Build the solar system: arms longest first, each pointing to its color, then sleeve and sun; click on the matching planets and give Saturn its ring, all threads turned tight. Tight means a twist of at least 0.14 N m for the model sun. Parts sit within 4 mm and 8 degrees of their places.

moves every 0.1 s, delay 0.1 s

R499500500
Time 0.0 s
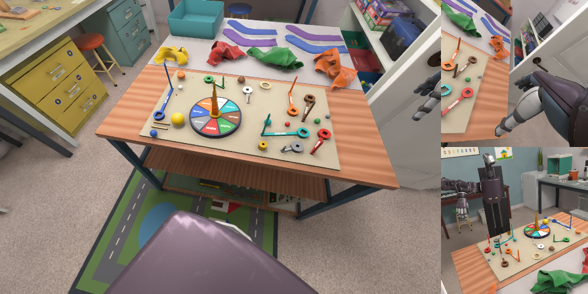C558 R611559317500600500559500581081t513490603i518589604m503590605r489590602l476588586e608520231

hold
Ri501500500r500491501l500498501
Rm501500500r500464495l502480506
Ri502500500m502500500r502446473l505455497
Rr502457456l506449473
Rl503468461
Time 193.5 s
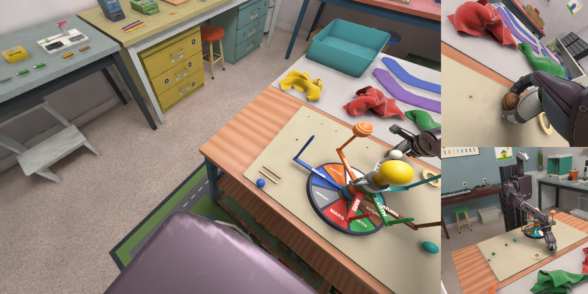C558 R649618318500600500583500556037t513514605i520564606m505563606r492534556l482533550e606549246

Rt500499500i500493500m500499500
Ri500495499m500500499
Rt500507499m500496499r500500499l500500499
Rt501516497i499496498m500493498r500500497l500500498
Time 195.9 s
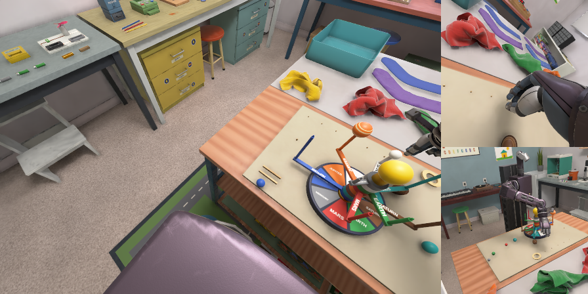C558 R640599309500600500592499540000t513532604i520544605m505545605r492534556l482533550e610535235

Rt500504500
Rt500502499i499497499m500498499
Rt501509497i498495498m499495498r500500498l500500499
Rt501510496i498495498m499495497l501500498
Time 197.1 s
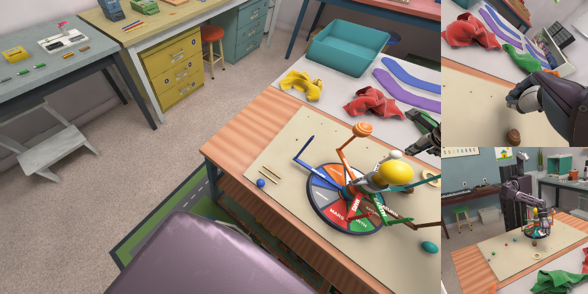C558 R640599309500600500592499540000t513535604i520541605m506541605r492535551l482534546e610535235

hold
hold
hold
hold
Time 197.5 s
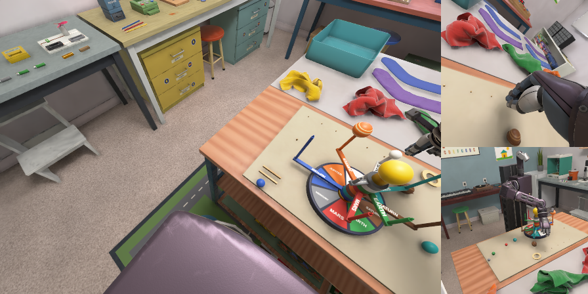C558 R640599309500600500592499540000t513535604i520541605m506541605r492535551l482534546e610535235

hold
R499499500501497501500i499499500
R499498499502493503500t500501499i500501500m500501499r500500502l500500501
R500497499504489505500t500488501i501512501m501514501
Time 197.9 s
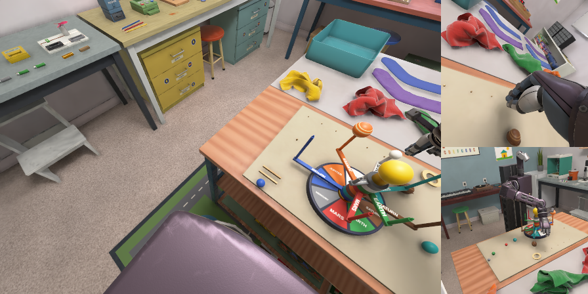C558 R640598309499600501590500543000t513535604i520542606m506542605r492535551l482534546e611535233

R500496499505485507500t500495500i501509501m500507500r499500503l500500502
R500495499505484508500t500485500i500516500m499516500
R500495499504484508500t500497500i499504499m499504500r500500502
R500496500503486506500t500487500i499513499m499513500l500500501
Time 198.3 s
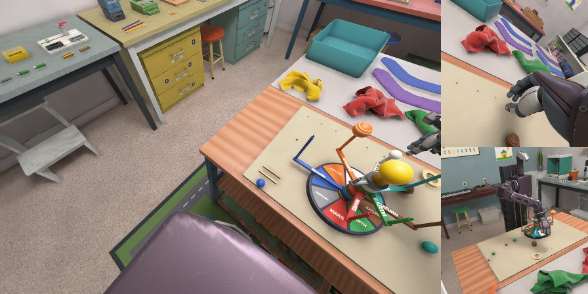C558 R640596309489599506580505560018t513524604i521554606m506555605r491535554l482534548e613537227

R500497500503490504500t500485500i499515499m500514500
R499499500502494503500m500513500r500499501
Ri500508500l500499501
hold
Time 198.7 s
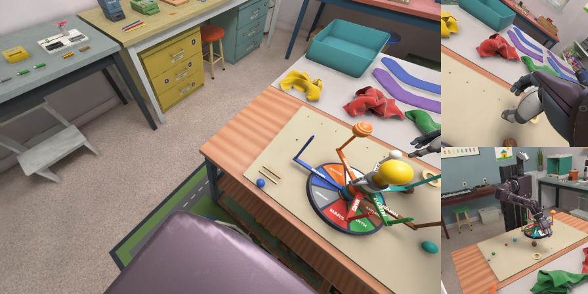C558 R640596309482598507571508570047t512510605i520569605m505569605r492534555l482534549e613538226

hold
hold
B499498503
B497493511
B493484524
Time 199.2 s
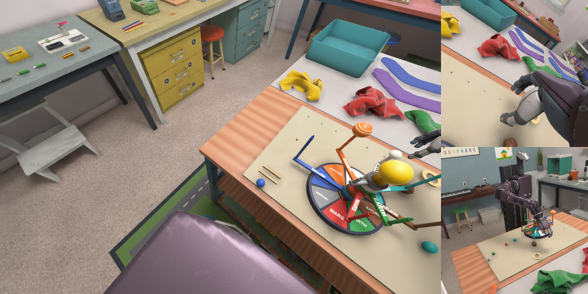C558 R640596309482598507571508570050t512508604i520571606m505570605r492534555l482533550e614538226

B489475537
B486467549
B483460559
B482454568
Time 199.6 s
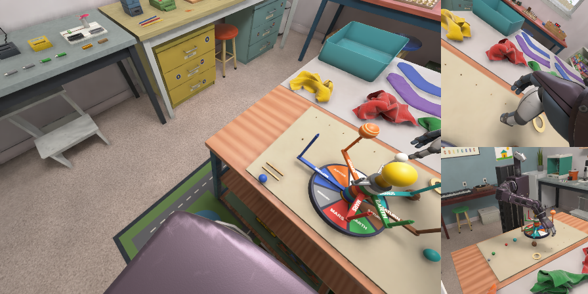C558 R640595309482598507571508570050t512508604i520571606m505570605r492534555l482533550e615538226

B480450574
B480448577
B479446579
B479446580
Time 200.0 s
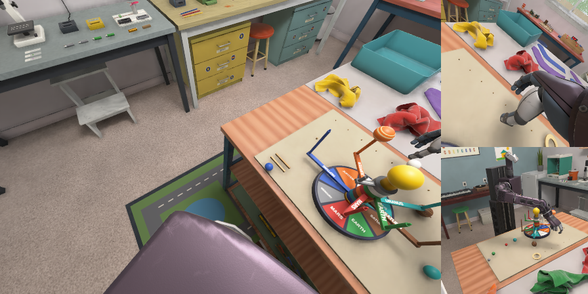C558 R640595309482598507571508570050t512508604i520571606m505570605r492534555l482533550e615538227

B480448577
B481451572
B482456565
B484462557
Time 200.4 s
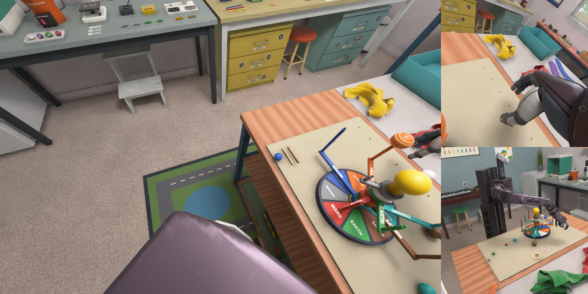C558 R640595310482598507571508570050t512508604i520571606m505570605r492534555l482533550e614538227

B487469547
B490477535
B494485522
B497494510
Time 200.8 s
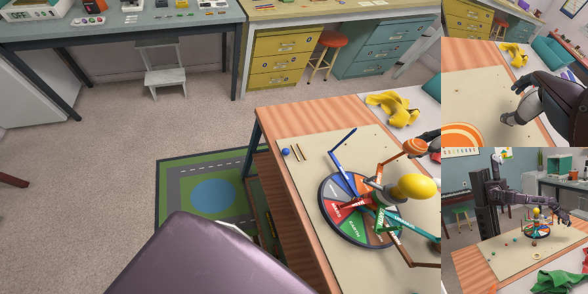C558 R640596310482598507571508570050t512508604i520571606m505570605r492534555l482533550e613538227

hold
hold
hold
hold
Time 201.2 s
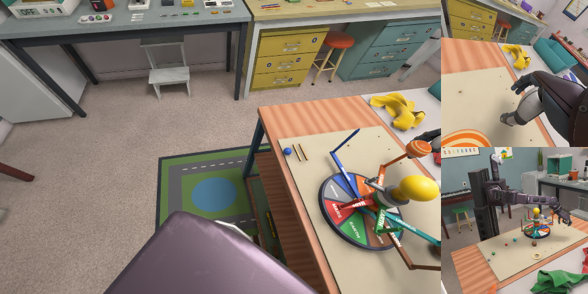C558 R640595309482598507571508570050t512508604i520571606m505570605r492534555l482533550e613538226

R500502491501497501500
R500503482501494503500
R500506468502489506500
R501507459502485507500
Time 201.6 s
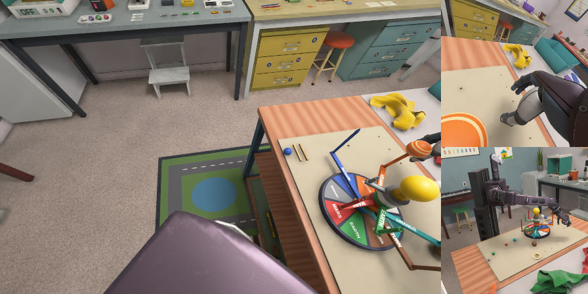C558 R640596305479597507567509574050t512508604i520571606m505570605r492534555l482533550e614540219

R502507460502486507500
R501506468501488506500
R500506473500490505500
R500506474500490505500
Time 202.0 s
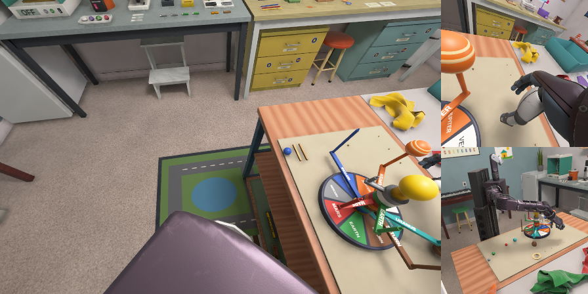C558 R641599290469595504551513585050t512508604i520571606m505570605r492534555l482533550e615545208

R501505474500490505500
R501505474500490505500
R501505474500490505500
R501505474500490504500
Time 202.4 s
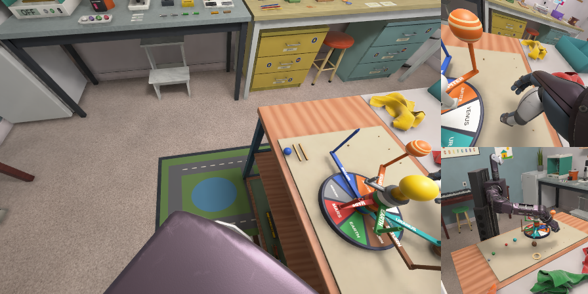C558 R641601279462593500538516591050t512508604i520571606m505570605r492534555l482533550e614547202

R500506474500490505500
R500505474500490505500
R501505474499490505500
R501506472499490505500
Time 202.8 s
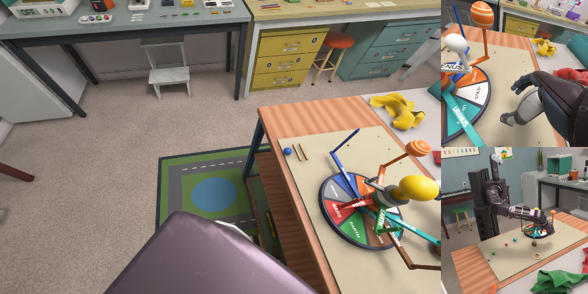C558 R642603269456590495524517595050t512508604i520571606m505570605r492534555l482533550e614549199

R501508466498487506500
R501508460498485507500e500503500
R501507465498486506500e501501504
R500505475499490504500e502494506
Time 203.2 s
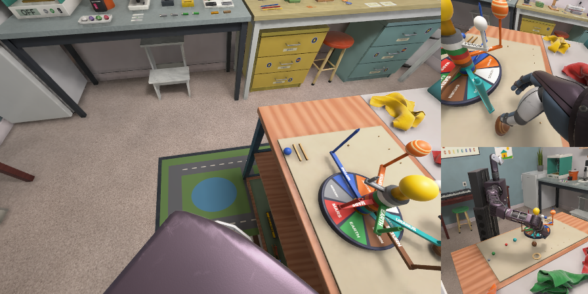C558 R642605254451585484505521598050t512508604i520571606m505570605r492534555l482533550e614550199

R499503487499494502500e502493506
hold
hold
hold
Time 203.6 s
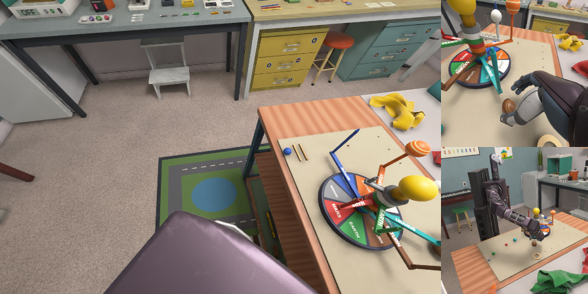C558 R642606249450584480497522598050t512508604i520571606m505570605r492534555l482533550e614549200

hold
R499501500
R499502500
R499508500
R499514500
R499519501
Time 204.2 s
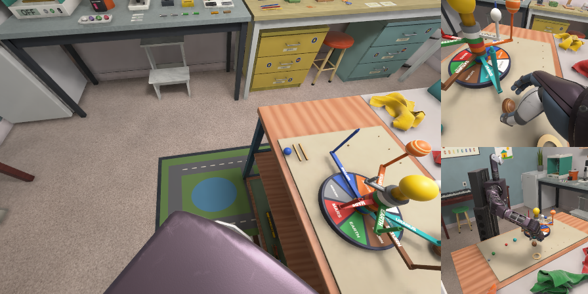C558 R642608249450584480497522598050t512508604i520571606m505570605r492534555l482533550e614550201

R499520501t500506500i500496500m500495500
R499517500500500500500
R499512500i500496500m500495500
R498507500t500504500i500495500m500495500
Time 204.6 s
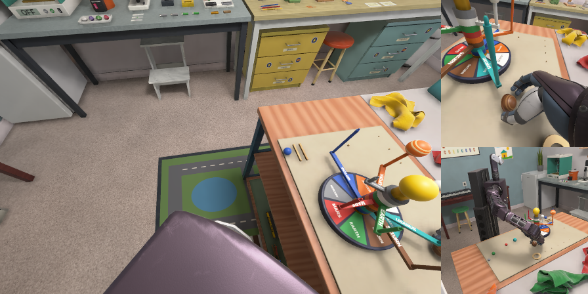C558 R642615249449584480497522598042t513513604i520568606m505566605r492534555l482533550e614554203

R499503500t500504500i500495500m500495500
Rt500504500i500494500m500495500
Rt500504500i500494500m500495500
Rt500504500i500494500m500495500
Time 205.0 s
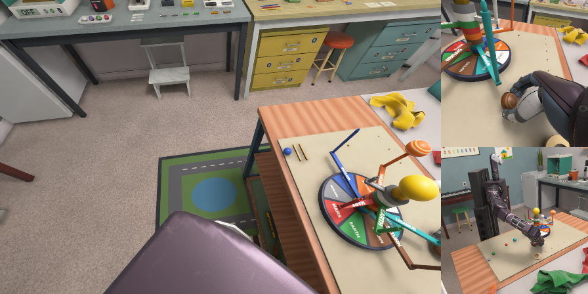C558 R642616249449584480497522598032t513517605i520561606m505560605r492534555l482533550e614554203

Rt500504500i500494500m500495500
Rt500499500i500493500m500494500
Rt500504499i500497499m500498499
Rt501513497i499495498m500496498r500500498l501500499
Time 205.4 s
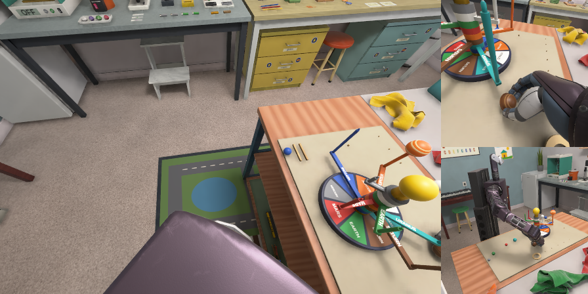C558 R642616249449584480497522598027t512516605i520556606m505555606r492534555l482533550e614554203

R499495501t502522494i499493497m500494497l501500498
R500485503t502522494i498491497m500492497r500500497
R502472511501500498500i498489497m500491496l501500498
R504463522501499495500r500500498l500500498
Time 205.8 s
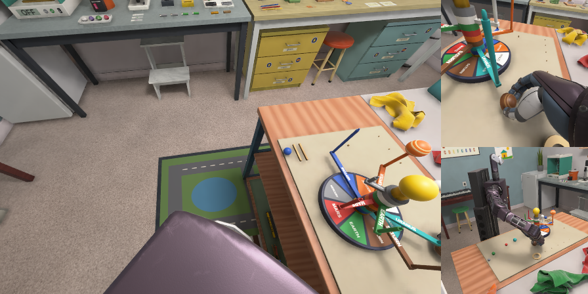C558 R643612250450584480497522598024t513520604i520557605m505556605r492533553l483533548e614552203

R501456530502498493500r500500498l500500498e502477506
R493452533502497492500r500500498l500500498e500473503
R482451528503497492500e498474490
R471452520503498493500r500500498l500501498e497478481
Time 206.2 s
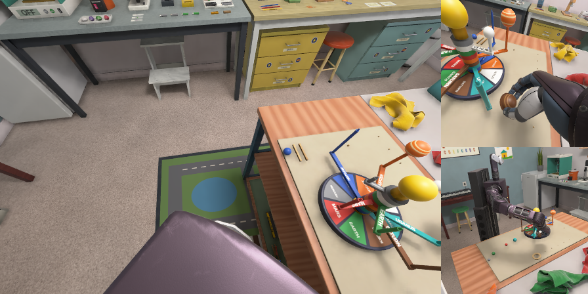C558 R642595262459589481496520598024t512519604i520556605m505555605r492533551l482533546e614542203

R463456512503498493500
R457458507502498494500
R458465503502498495500r500501499l500501499
R465474501502498497500
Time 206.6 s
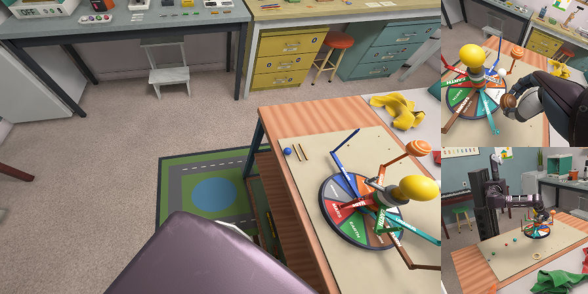C558 R628577266468593483496516599024t512519604i520556605m505555605r492533549l482534544e612537193

R476484500501499498500
R489493500r500501499l500501499
hold
R499501500
